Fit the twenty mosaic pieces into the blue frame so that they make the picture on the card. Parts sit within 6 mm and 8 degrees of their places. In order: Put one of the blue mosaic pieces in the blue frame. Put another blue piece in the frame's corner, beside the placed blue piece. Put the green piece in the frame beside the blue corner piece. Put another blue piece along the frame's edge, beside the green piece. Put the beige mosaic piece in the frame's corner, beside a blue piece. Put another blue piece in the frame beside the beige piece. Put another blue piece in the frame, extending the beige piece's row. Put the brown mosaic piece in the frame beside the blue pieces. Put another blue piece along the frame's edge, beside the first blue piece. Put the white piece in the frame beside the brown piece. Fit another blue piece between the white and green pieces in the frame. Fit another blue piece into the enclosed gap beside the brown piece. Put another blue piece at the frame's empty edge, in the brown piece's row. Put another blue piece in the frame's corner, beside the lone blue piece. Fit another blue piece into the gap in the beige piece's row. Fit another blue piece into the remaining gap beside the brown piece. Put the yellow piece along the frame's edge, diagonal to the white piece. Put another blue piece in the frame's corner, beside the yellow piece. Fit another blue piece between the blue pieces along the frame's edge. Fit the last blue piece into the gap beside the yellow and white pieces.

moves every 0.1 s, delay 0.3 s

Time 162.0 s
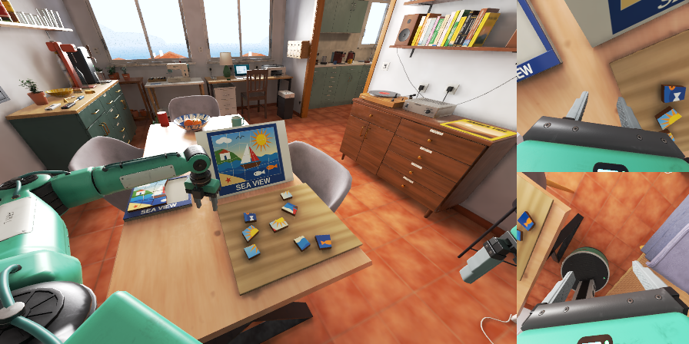C535 R602583284501600500591500459110e657551212 L454630373499600500597501475054e371572326

L565501477500518500500e552513531
L565501477500518499500
L564501477500518499500
L564503476500518500500
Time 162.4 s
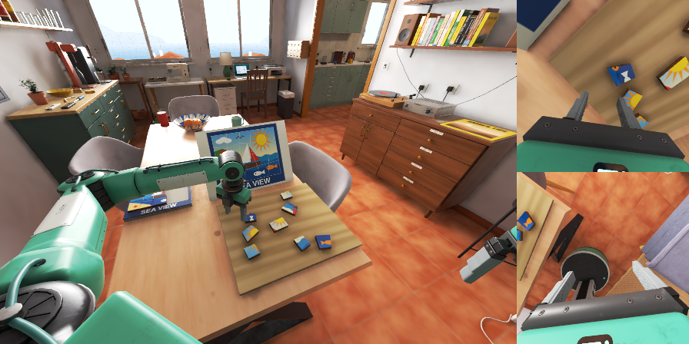C535 R602583283501600500591500459110e657551212 L486631362499600500585500448054e395581343

L565504476500518500500
L563504478500517499500e563506513
L558503479500516499500
L547502482500513499500
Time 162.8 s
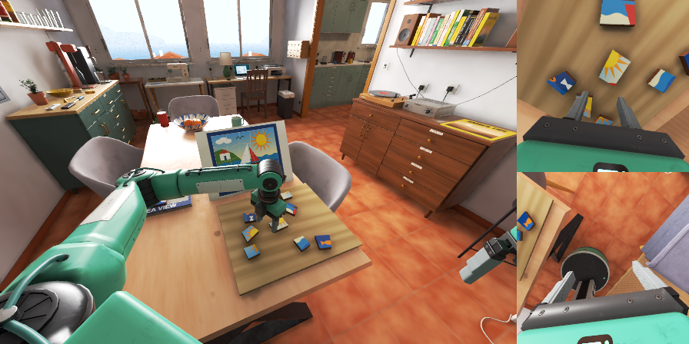C535 R602583283501600500591500459110e657551212 L510632353500600500570500429054e414585351

L535501487500510499500
L520501492500506499500
L509500496
L502499499500501500500
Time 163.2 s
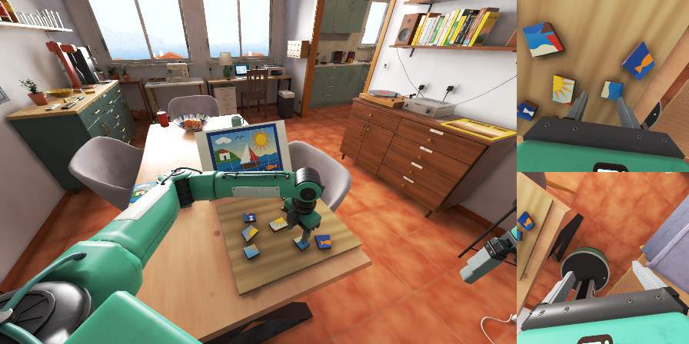C535 R602583283500600500591500459110e656551212 L533633345500600500554500416054e439587355

hold
hold
hold
hold
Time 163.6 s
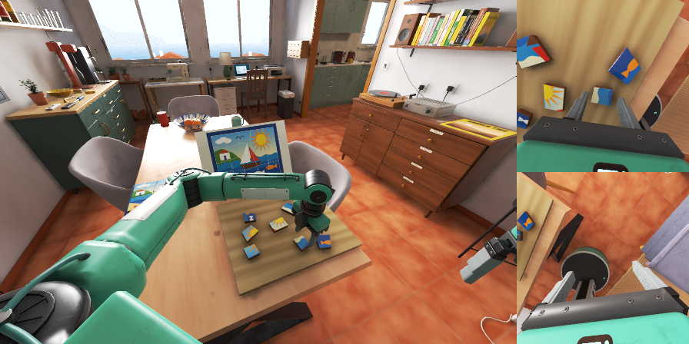C535 R602583283500600500591500459110e657551212 L537633344500600500550500413054e446588355

hold
L497500500
hold
L498500500
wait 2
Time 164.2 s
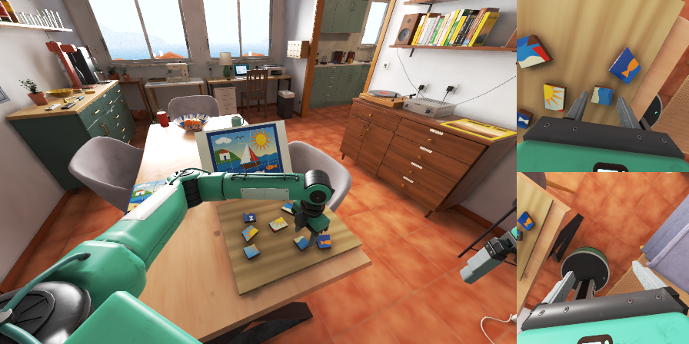C535 R602583283500600500591500459110e657551212 L537634344500600500550500413054e445588355

L498502499500500499500
L498506499
L499510499
L499512499
L499511499
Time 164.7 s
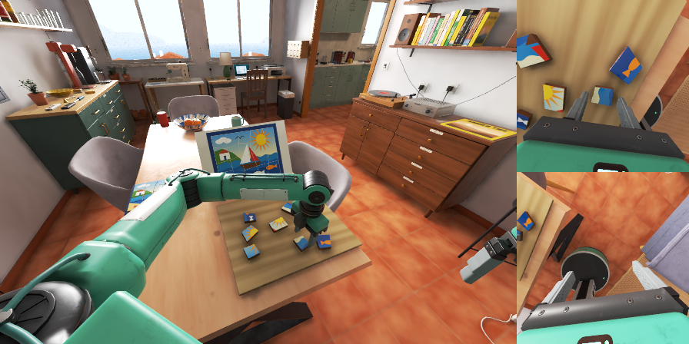C535 R602583283500600500591500459110e657551212 L537635344501600499550499413054e444589354

L499508499
L499504499
hold
hold
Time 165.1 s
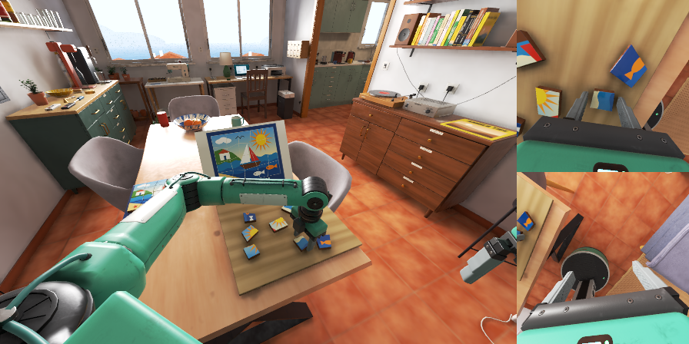C535 R602583283500600500591500459110e657551212 L537640344501600499550499413054e444591354

L499499500500500499474
hold
hold
hold
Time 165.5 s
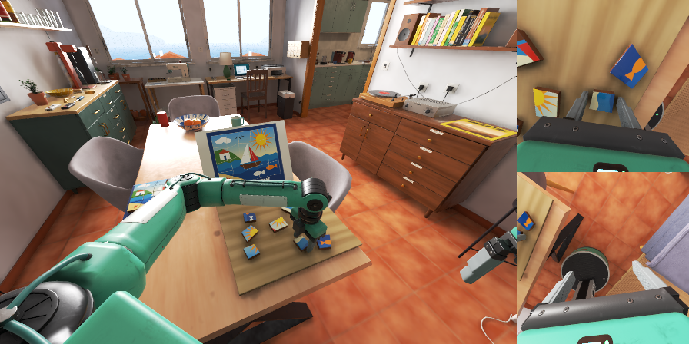C535 R602583283500600500591500459110e657551212 L537640343501600499550499413053e444591353

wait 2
L499494499
L499488499
L499482500
L497479500
L489480499
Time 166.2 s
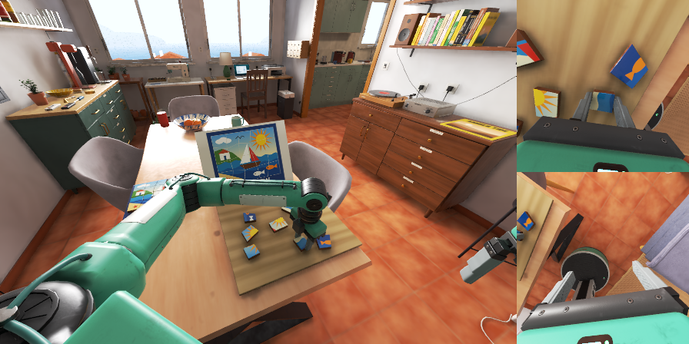C535 R602583283500600500591500459110e657551212 L537640343501600499550499413041e444591353

L479484499500501500500e484490502
L461490500500502501500e466492500
L445496501500502501500e448495496
L436499502500502500500e437495491
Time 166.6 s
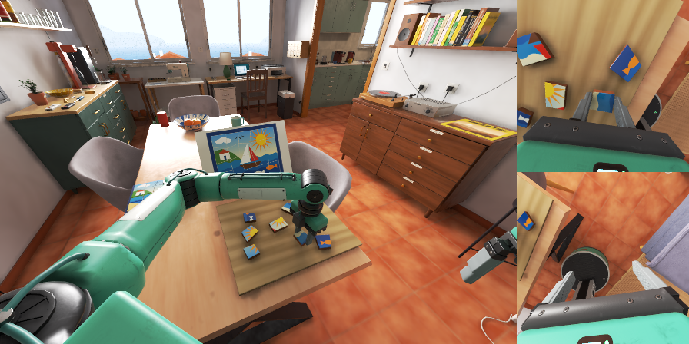C535 R602583283500600500591500459110e656551212 L535632343501600500550499413041e442588355

L434499504500503500500
L434499506500503501500
L434500509500503501500
L434500512
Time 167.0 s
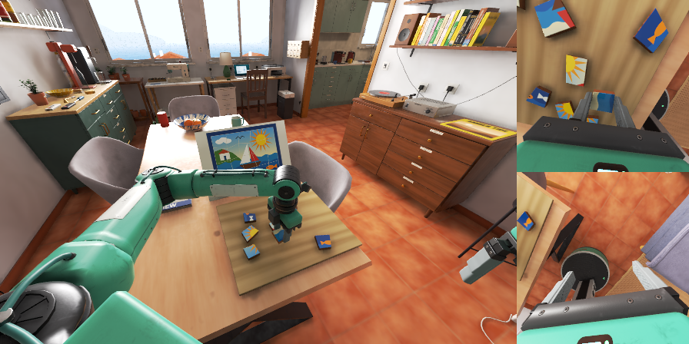C535 R602583283500600500591500459110e657551211 L514630344501600500547499412041e422585353

L435499515500502500500
L437499518500503501500
L439499521500503501500
L441499525500503501500e459479466
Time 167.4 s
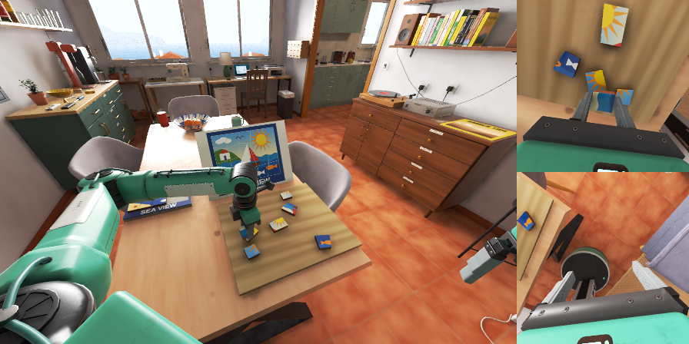C535 R602583283500600500591500459110e657551212 L486629348501600500544500410041e393580342

L442500529500503500500
L443500534500502500500
L446500537500502501500
L451501541500503501500
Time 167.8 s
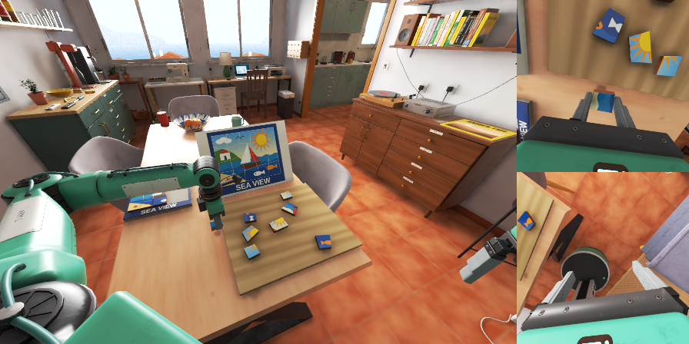C535 R602583283500600500591500459110e657551212 L460630357501600500539500408041e372573327

L454502545501503500500
L458503549501502500500
L462504551501502500500
L467505553501503501500
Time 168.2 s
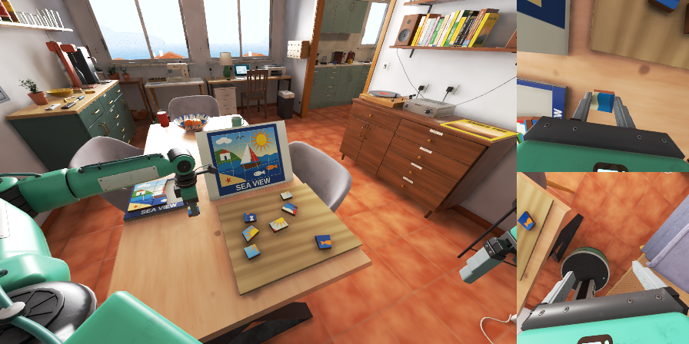C535 R602583284500600500591500459110e657551212 L437630374500600499536499407041e363568317

L472504552501503501500
L481503544e520506523
L488502533501501500500
L494500519
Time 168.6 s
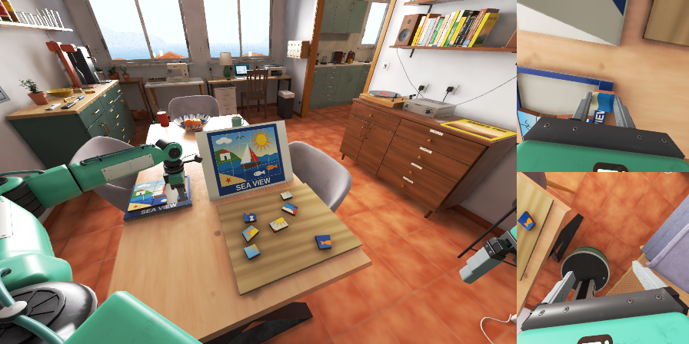C535 R602583284500600500591500459110e657551212 L420632396501600500532500405041e366569320

L498499509
hold
L501499500
hold
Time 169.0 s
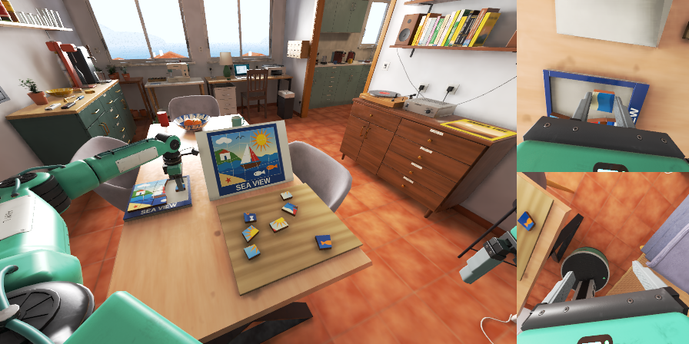C535 R602583283500600500591500459110e657551211 L413634410500600500530500405041e372571326

hold
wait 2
L502498499
L503498499
hold
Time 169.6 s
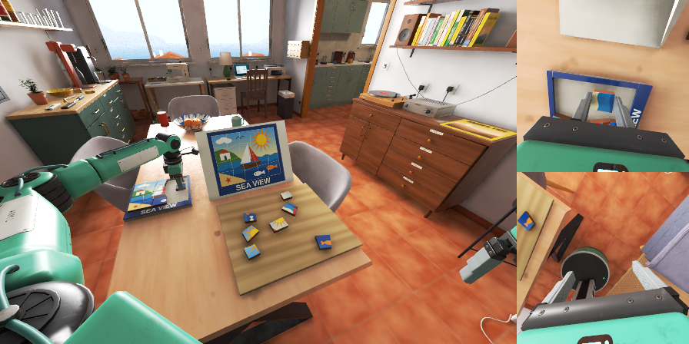C535 R602583283500600500591500459110e657551212 L412634411500600501530501405041e372572327

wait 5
L500499499
L500501499500501500500
L500503499
L500503499
